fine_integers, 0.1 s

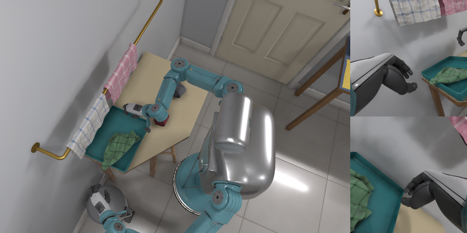R 552 -137 943, 25 -8 -97, 92 -30 26, 16, tips 15 32 124, 21 62 125, 4 64 124. L 596 255 961, 16 -58 -79, -81 38 -44, 24, tips 15 -27 124, 21 -66 125, 4 -65 125. Base. Camera 362 396 2213, -3 -41 -91, -98 -14 10
55213,-13733,94321,23591,17183,2244,1571,1535,3218,12381,2100,6164,12496,405,6413,12443,59577,25469,96078,13916,-24750,9326,2405,1524,-2659,12357,2099,-6588,12482,396,-6542,12489,0,0,0

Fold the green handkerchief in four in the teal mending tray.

56351,-12747,93566,23980,16995,2040,1450,1538,3163,12388,2101,6136,12488,404,6344,12442,60093,24585,94935,12343,-25810,9829,2388,1524,-2793,12420,2118,-6462,12506,394,-6471,12478,-2,-8,0
